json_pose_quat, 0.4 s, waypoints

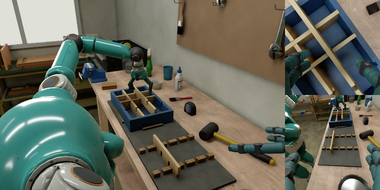R 461 -241 305, -17 87 -46, 99 13 -11, 126, tips 0 -75 146, 12 74 147, -12 74 147. L 461 504 140, 20 24 -95, 78 -63 1, 84, tips 0 52 145, 12 -50 147, -12 -50 146. Base. Camera 45 -535 637, 34 84 -43, 92 -38 -1
{"right": {"position": [0.461, -0.241, 0.305], "rotation": [0.420, -0.583, -0.625, -0.306], "gripper": 0.126, "thumb": [0.000, -0.075, 0.146], "index": [0.012, 0.074, 0.147], "middle": [-0.012, 0.074, 0.147]}, "left": {"position": [0.461, 0.504, 0.140], "rotation": [0.066, -0.891, -0.425, -0.144], "gripper": 0.084, "thumb": [0.000, 0.052, 0.145], "index": [0.012, -0.050, 0.147], "middle": [-0.012, -0.050, 0.146]}, "base": [0.000, 0.000, 0.000]}

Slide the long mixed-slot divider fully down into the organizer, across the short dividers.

{"left": {"position": [0.460, 0.512, 0.138], "rotation": [0.036, -0.951, -0.291, -0.094], "gripper": 0.085, "thumb": [0.000, 0.051, 0.145]}}
